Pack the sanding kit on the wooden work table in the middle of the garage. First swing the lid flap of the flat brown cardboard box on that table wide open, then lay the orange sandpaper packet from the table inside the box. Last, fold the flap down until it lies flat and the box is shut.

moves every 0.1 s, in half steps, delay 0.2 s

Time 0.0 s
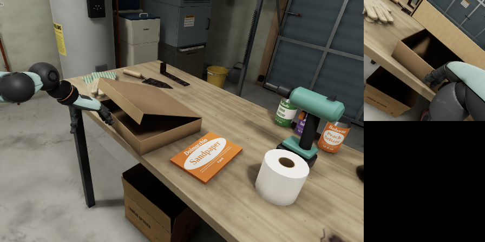C532 R430621428500600500572500569096t515488623i526605624m505606625r484606622l460602603e345578405

hold
R499500497504500497500
R498500490505502494500
R493498481510506489500
R490496475515508483500
R489498472517508479500
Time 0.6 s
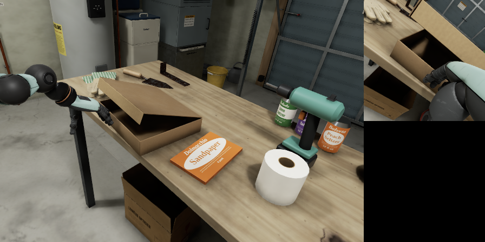C532 R430621426503600503573495568096t515488623i526605624m505606625r484606622l460602603e343579405

R490498471517508479500
R492498474515506483500
R495498482510504489500
R497498492505502494500
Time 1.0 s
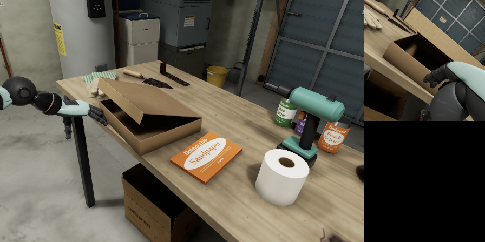C532 R428620421519597515575476562096t515488623i526605624m505606625r484606622l460602603e333580407

R499500497
hold
hold
hold
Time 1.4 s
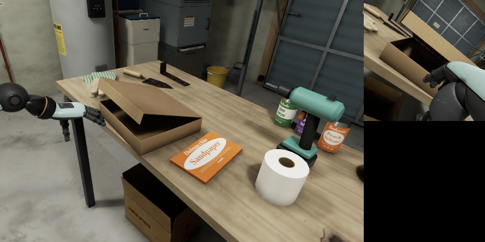C532 R428620419523596518574471560096t515488623i526605624m505606625r484606622l460602603e331580409

hold
R499500502 B500499500
R496500505 B500497500
R493500505 B500496500
R492500507 B500495500
R491500509 B500494500
R491500509 B500493500
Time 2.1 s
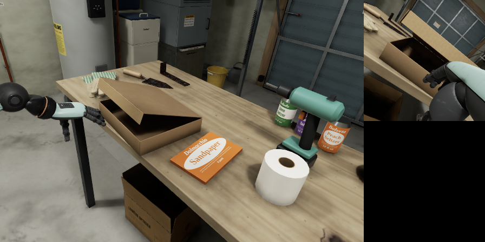C532 R428620419523596518574471560096t515488623i526605624m505606625r484606622l460602603e331580409

R490500511 B500492500
R487500514 B500491500
R486500515 B500490500
R485500517 B500489500
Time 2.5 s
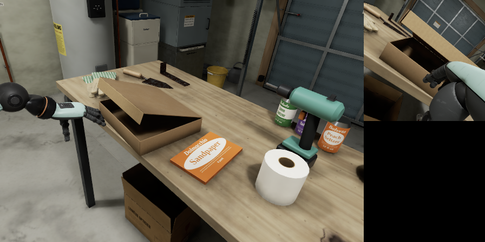C532 R428620419523596518574471560096t515488623i526605624m505606625r484606622l460602603e330580408

R483500516 B500488500
R481500517 B500487500
R481500520 B500487500
R481502522 B500486500
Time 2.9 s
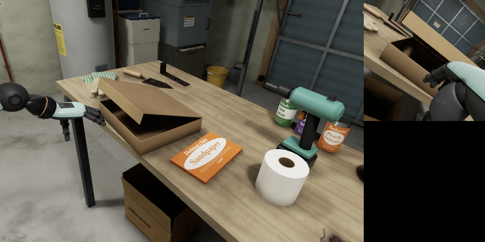C532 R428620419523596518574471560096t515488623i526605624m505606625r484606622l460602603e329579407

R479500521 B500485500
R479500521 B500485500
R478500523 B500484500
R477500524 B500484500
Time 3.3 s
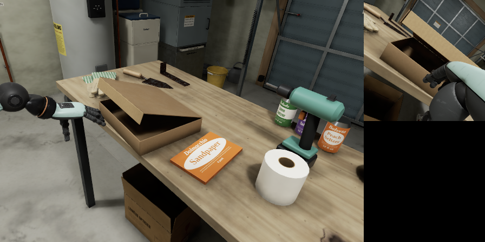C532 R427620419523596518574471560096t515488623i526605624m505606625r484606622l460602603e328579405

R478500523 B500484500
R477500524 B500484500
R475500524 B500483500
R475500524 B500483500
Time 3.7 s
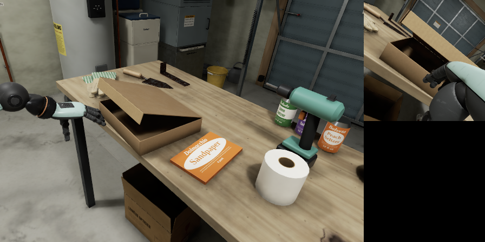C532 R427620420523596518574471560096t515488623i526605624m505606625r484606622l460602603e325577401

R477500524 B500483500
R477500524 B500484500
R478500523 B500484500
R477500524 B500484499
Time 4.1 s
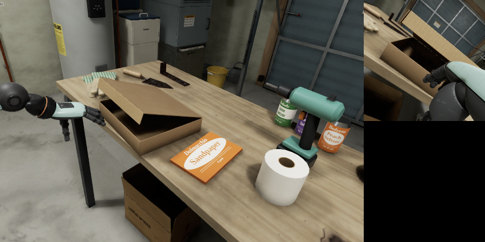C532 R427620420523596518574471560096t515488623i526605624m505606625r484606622l460602603e323575395

R478500523 B500484499
R479500521 B500485500
R479500521 B500486501
R481500520 B500486500
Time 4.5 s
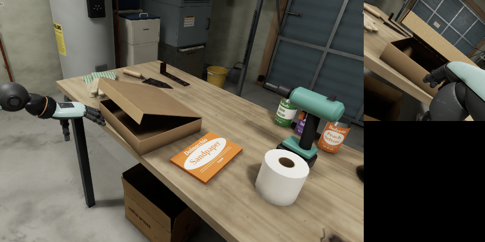C532 R428620419523596518574471560096t515488623i526605624m505606625r484606622l460602603e321572387

R482500518 B500487500
R483500516 B500488500
R482500518 B500488500
R485500517 B500489500
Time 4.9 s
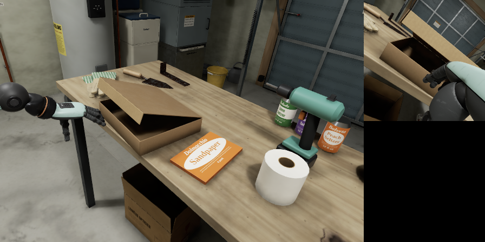C532 R428620419523596518574471560096t515488623i526605624m505606625r484606622l460602603e320571379

R487500514 B500490500
R488500512 B500492500
R489500510 B500493500
R490498511 B500494500
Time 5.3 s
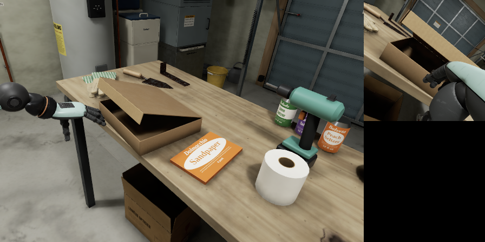C532 R428620420523596518574471560096t515488623i526605624m505606625r484606622l460602603e321570367

R492500507 B500494500
R495500506 B500495500
B500497500
R498500504
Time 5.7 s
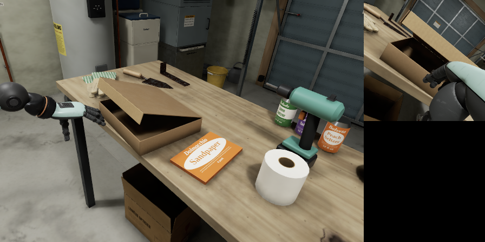C532 R427620419523596518574471560096t515488623i526605624m505606625r484606622l460602603e324569358

B500499500
hold
hold
hold
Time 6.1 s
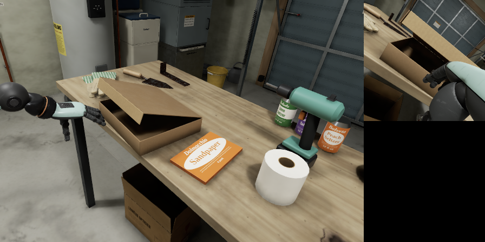C532 R428620419523596518574471560096t515488623i526605624m505606625r484606622l460602603e325569356

hold
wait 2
R500502500e503490499
Re503480499
Re505476498
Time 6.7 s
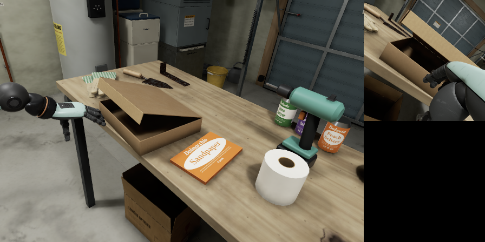C532 R428620419523596518574471560096t515488623i526605624m505606625r484606622l460602603e325569356

Re505472498
Re507468499
Re509466500
Re509466500
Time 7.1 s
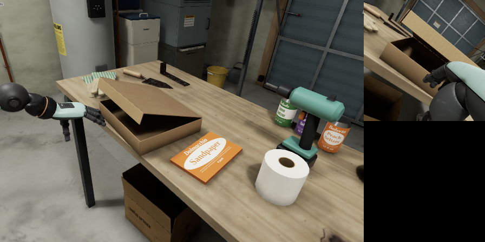C532 R428621419523596518574471560096t515488623i526605624m505606625r484606622l460602603e325564356

Re511466501
Re510466503
Re510470503
Re508474502
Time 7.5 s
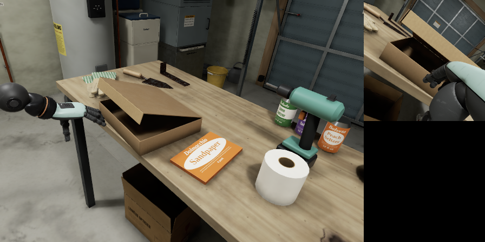C532 R428621419523596518574471560096t515488623i526605624m505606625r484606622l460602603e327556356

R500498500e508478502
Re506484501
hold
hold
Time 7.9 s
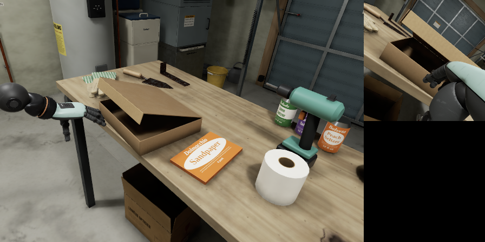C532 R428621419523596518574471560096t515488623i526605624m505606625r484606622l460602603e329550356

hold
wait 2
Rt500499500i500502499
Rt500492497i501510495m500506497r500503499l500501500
Rt500483491i502519489m500515491r499509495l499506496
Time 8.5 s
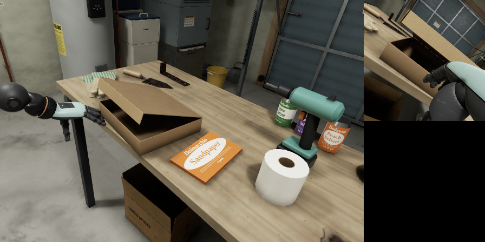C532 R428620419523596518574471560096t515488623i526606624m505606625r484606622l460602603e330549356

Rt500478486i503524483m500522484r498518488l497514490
Rt500483488i502516486m500520484r498518486l495520482
Rt500491492i501510489r498516486
Ri501505493m500505495r499510491
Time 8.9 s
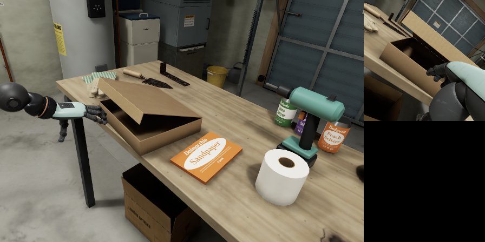C532 R428620419523596518574471560096t515466610i528627611m505628610r482623611l457614594e330549356

Rl499504495
Ri500501499l499504495
R508500506
R518502518499502502500
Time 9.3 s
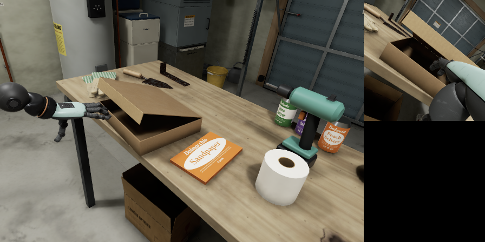C532 R428620419523596518574471560096t515462607i529632604m505633605r481633602l456623585e330549356

R531504528498506504500
R538504536498506504500
R540510537494504508500
R533516529488504516500
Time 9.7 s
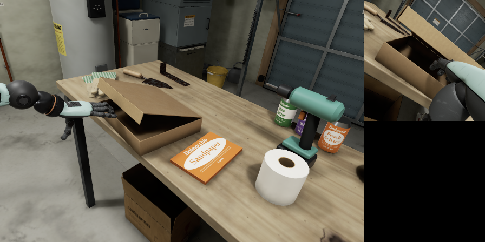C532 R434621425521596517577473558096t515462607i529632605m505633605r481633602l455625582e339552355

R525520521483502521500
R519518516480500524500
R514516511479500525500
R513510511480500528500
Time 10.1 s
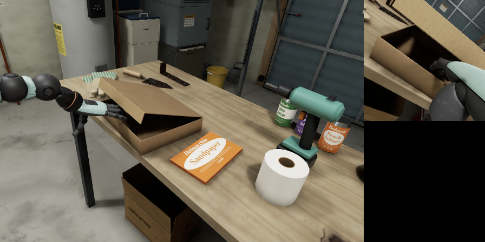C532 R439625429509599507580489559096t515462607i529632605m505633605r481633602l455625582e348555359

R511506510481500526500
R512502508482500523500
R506504505486500520500
R505500503491500514500
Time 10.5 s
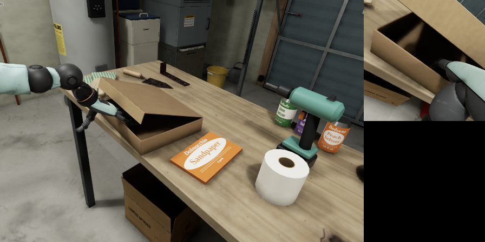C532 R441627431489599492580513559096t515462607i529632605m505633605r481633602l455625582e360557367

R502500501495500506500
R502500501
hold
hold
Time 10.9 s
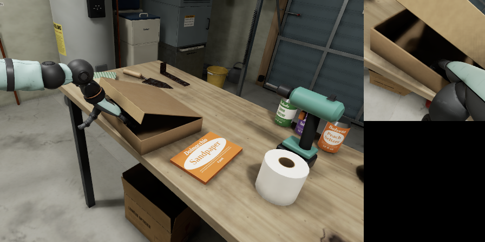C532 R441628432481597486578524557096t515462607i529632605m505633605r481633602l455625582e366558372

hold
R500504500
R500512500499500502500
R500514500
R500510500l500499501
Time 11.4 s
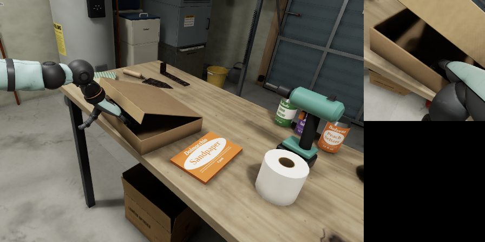C532 R441629431480597486578525557096t515462607i529632605m505633605r481633602l455625582e367558372

R498508499t500502502i500496504m500497504r500496504l501497504
Rt500503502i500498501m500500501l501497504
Rt500512508i500494504m500497502
Rt499523513i500488507m500493504
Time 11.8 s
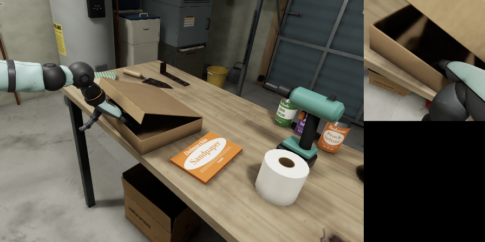C532 R442629432482597486579523557096t515463608i529630607m505631606r481631604l455623584e367558372

R496508498t499526513i499485508m500490506
Rt501493495i500503499m500501501
R495506496494500508500t501485491i500502500m500501501r500496503l501498503
R500502500492500512500t501486492i500500502m500498504r501495504l501497504
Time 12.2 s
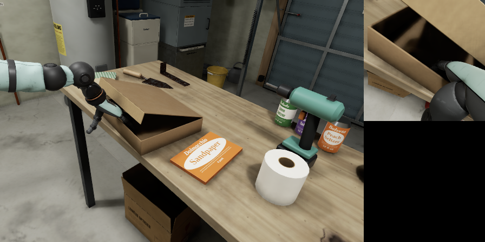C532 R442629432482598487579522558096t514486621i528623611m505627608r481629606l456622586e367558372

R508498506489500514500t500498501i500496504m500492508r501495504l501496504
R508496506488500516500t500503504i499495504m500492508r500495504l501495505
R508496506488500516500t500504504i499494504m500491509r500496504l501496504
R506498505487500518500t500504502i499494504m500497503r500495504l501496504
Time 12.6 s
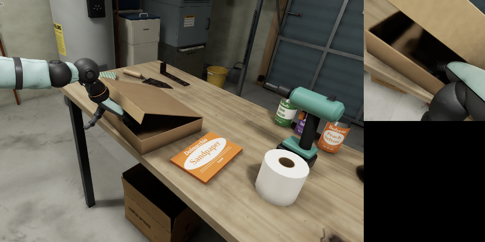C532 R444627433476596483577529556096t515472615i528622614m505623613r482623611l457617591e371558376

R508500506487500518500t500506502i499496503m500496504r501495504l501496504
R508500506487500518500t500507503i500496503m500497503r501494504l501495504
R508500506490500517500t500506503i500496503m500499503r501494504l501495504
R508500506490500517500i500496503m500499503l501496503
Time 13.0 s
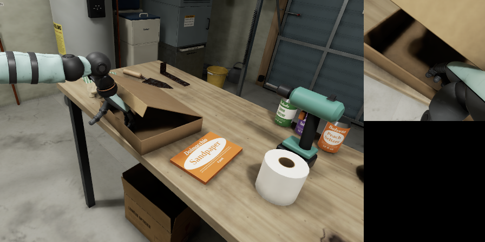C532 R446625435470593477575538554096t515477617i527616618m505617617r483617615l458612596e376557380

R505502503489500514500t500498498m500500503
R502506501493500510500t500499499i500498501m500499503
Rt499500500m500497503
Rt500506502i500495502m500498501
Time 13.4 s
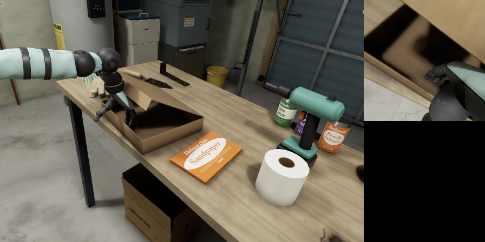C532 R448623437464590474572544553096t515481619i527612621m505615620r483612619l459608600e383555384

Rt500515504i499490504m500495501r500498501l500498501
R495506496496500503500t500524505i499484505m500492502r500496502l501496503
R498498495504498495500t501534503i499480504m500489503r501494503l501496503
R502490496511498487500t501523502i499485504m500491503r501493502l501495503
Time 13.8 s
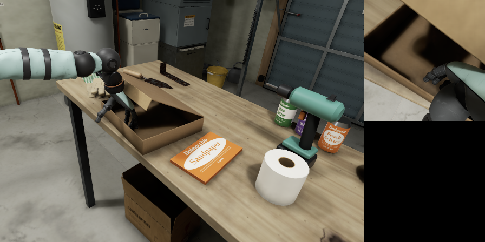C532 R448623436465590474573544553096t515491622i526604624m505613620r483611619l459606600e383555384

R504488497514498480500t501521500i499487503m500491503r501493501l501495503
R499492497515498478500t500515500i500491500m500486502r501494500l501495503
R500492496517498479500t499477499i501510496m500494501r501492500l501494503
R499492497518498477500t499472499i501513496
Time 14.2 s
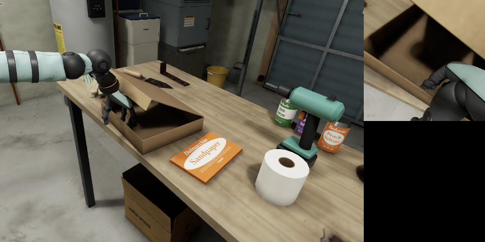C532 R449622436478596483577527558049t516526625i524582629m505597625r484601622l461599605e374557378

R497492496518500476500t500479499i501513498m500499500r500499500l500499500
R494492495518500476500t500496499i500501499m500497500r500498500l500499500
R494492495518500476500t500501500i500499500m500499500r500495500l501497501
R490494493521500475500t500512500i499492500m500498500r501492500l501494503
